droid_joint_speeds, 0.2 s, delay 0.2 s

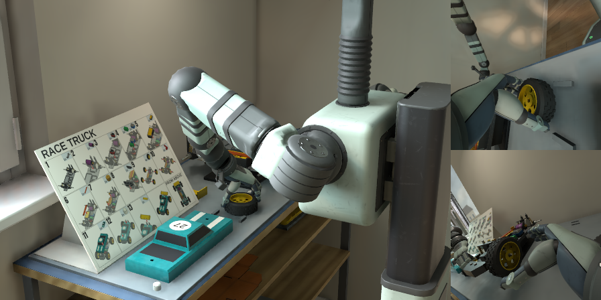R joints 149 105 2 67 -19 -79 -28, 374 -469 89, 4 98 -17, 98 -1 17, 81, tips 12 -16 100, 17 96 100, 3 95 102, -11 96 99. L joints 116 -7 41 95 -6 -21 -107, 387 -136 36, 21 -16 -96, 63 78 1, 81, tips 13 8 104, 17 -89 104, 3 -86 106, -10 -84 102. Torso joints 676. Base. Camera -377 1283 772, 46 -82 -35, -87 -49 -1

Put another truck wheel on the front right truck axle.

[0.01, 0.00, -0.01, 0.00, 0.01, 0.00, 0.00, 0.00, 0.000, 0.000, 0.000, 0.000, 0.000, 0.000, 0.000, 0.000, 0.000, 0.000, 0.000, 0.000, 0.26, 0.09, 0.11, 0.09, 0.02, -0.15, 0.15, 0.15, 0.000, 0.000, 0.000, 0.000, 0.000, 0.000, 0.000, 0.000, 0.000, 0.000, 0.000, 0.000, 0.000, 0.000, 0.000, 0.00]
